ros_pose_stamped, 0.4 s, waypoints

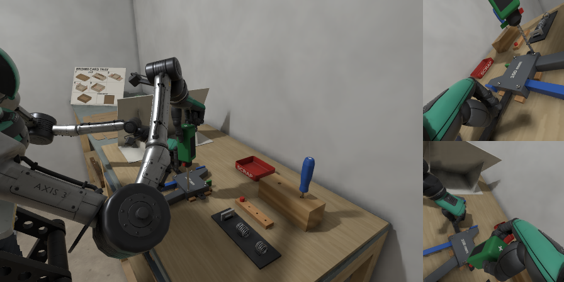R 484 -30 238, 2 0 -100, 83 56 2, 35, tips 16 20 124, 23 71 126, 6 70 125, -10 43 56, -22 42 51. L 514 131 43, 22 -16 -96, -76 59 -27, 0, tips 15 -48 122, 24 -51 126, 5 -48 124, -10 -43 56, -22 -42 51. Base. Camera 188 -630 508, 50 77 -40, 84 -54 0
right_pose: {position: {x: 0.4841, y: -0.0303, z: 0.2383}, orientation: {x: 0.469, y: 0.883, z: 0.004, w: 0.011}}
right_gripper: {position: 0.0354}
right_thumb: {thumb_x: 0.0159, thumb_y: 0.0203, thumb_z: 0.1241}
right_index: {index_x: 0.0226, index_y: 0.0711, index_z: 0.1256}
right_middle: {middle_x: 0.0060, middle_y: 0.0703, middle_z: 0.1252}
right_ring: {ring_x: -0.0101, ring_y: 0.0433, ring_z: 0.0558}
right_little: {little_x: -0.0218, little_y: 0.0416, little_z: 0.0513}
left_pose: {position: {x: 0.5142, y: 0.1311, z: 0.0426}, orientation: {x: -0.435, y: 0.890, z: -0.121, w: 0.064}}
left_gripper: {position: 0.0000}
left_thumb: {thumb_x: 0.0154, thumb_y: -0.0476, thumb_z: 0.1217}
left_index: {index_x: 0.0239, index_y: -0.0507, index_z: 0.1257}
left_middle: {middle_x: 0.0053, middle_y: -0.0477, middle_z: 0.1237}
left_ring: {ring_x: -0.0104, ring_y: -0.0428, ring_z: 0.0561}
left_little: {little_x: -0.0221, little_y: -0.0422, little_z: 0.0512}
base: {forward: 0.0000, left: 0.0000, turn_left: 0.000}

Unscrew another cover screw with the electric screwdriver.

right_pose: {position: {x: 0.4833, y: -0.0317, z: 0.2272}, orientation: {x: 0.469, y: 0.883, z: -0.001, w: 0.008}}
right_gripper: {position: 0.0209}
right_thumb: {thumb_x: 0.0196, thumb_y: 0.0604, thumb_z: 0.1091}
right_index: {index_x: 0.0208, index_y: 0.0496, index_z: 0.1194}
right_middle: {middle_x: 0.0052, middle_y: 0.0506, middle_z: 0.1183}
right_ring: {ring_x: -0.0104, ring_y: 0.0428, ring_z: 0.0557}
right_little: {little_x: -0.0212, little_y: 0.0413, little_z: 0.0518}
left_pose: {position: {x: 0.5151, y: 0.1316, z: 0.0399}, orientation: {x: -0.436, y: 0.890, z: -0.119, w: 0.062}}
left_thumb: {thumb_x: 0.0169, thumb_y: -0.0601, thumb_z: 0.1161}
left_index: {index_x: 0.0207, index_y: -0.0403, index_z: 0.1215}
left_middle: {middle_x: 0.0052, middle_y: -0.0413, middle_z: 0.1204}
left_ring: {ring_x: -0.0106, ring_y: -0.0429, ring_z: 0.0566}
left_little: {little_x: -0.0214, little_y: -0.0416, little_z: 0.0519}
